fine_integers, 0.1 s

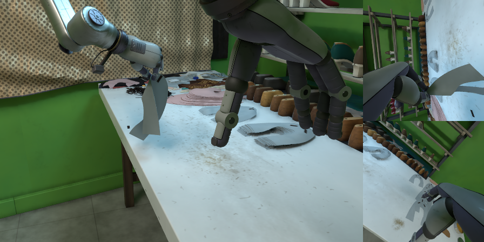R 524 -534 297, 0 0 -100, 100 0 0, 106, tips 16 -12 136, 28 115 137, 5 116 138, -18 116 134. L 574 110 230, 38 68 -63, -87 49 -1, 0, tips 18 -42 138, 23 -56 138, 6 -32 82, -11 -28 70. Camera 294 -839 435, 34 88 -33, 93 -36 0
52419,-53414,29665,22211,22213,-16,10560,1643,-1216,13572,2838,11472,13732,550,11577,13785,-1762,11580,13387,57395,11044,22974,-11737,19923,5493,0,1753,-4194,13811,2278,-5588,13832,550,-3218,8213,-1099,-2758,7044

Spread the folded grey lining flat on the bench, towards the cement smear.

52382,-53423,29661,22206,22219,-12,10560,1639,-1214,13573,2838,11469,13733,550,11575,13786,-1762,11577,13388,55986,5817,22900,-11505,19898,5179,12,1808,-6071,13150,2092,-4046,13169,550,-3163,7854,-1093,-2759,7029
